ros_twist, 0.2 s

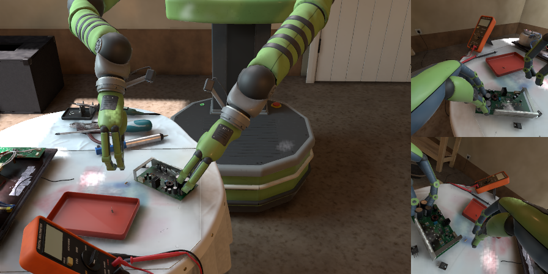R 821 -283 58, 11 1 -99, 99 -2 11, 10, tips 14 29 146, 24 54 144, 5 54 144. L 842 -127 37, -11 -49 -87, -98 21 1, 27, tips 15 -19 147, 24 -58 144, 7 -65 142. Camera 1600 -34 604, -85 -6 -52, -6 100 -2

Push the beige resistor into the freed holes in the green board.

right_twist: {linear: {x: 0.014, y: 0.011, z: 0.000}, angular: {x: 0.07, y: 0.13, z: -0.85}}
right_gripper: {position: 0.010}
right_thumb: {thumb_x: 0.005, thumb_y: 0.004, thumb_z: 0.001}
right_index: {index_x: 0.000, index_y: 0.000, index_z: 0.000}
right_middle: {middle_x: 0.005, middle_y: 0.000, middle_z: 0.000}
left_twist: {linear: {x: 0.000, y: 0.000, z: 0.000}, angular: {x: 0.00, y: 0.00, z: 0.00}}
left_gripper: {position: 0.012}
left_thumb: {thumb_x: 0.000, thumb_y: 0.000, thumb_z: 0.000}
left_index: {index_x: 0.000, index_y: 0.000, index_z: 0.000}
left_middle: {middle_x: 0.000, middle_y: 0.000, middle_z: 0.000}
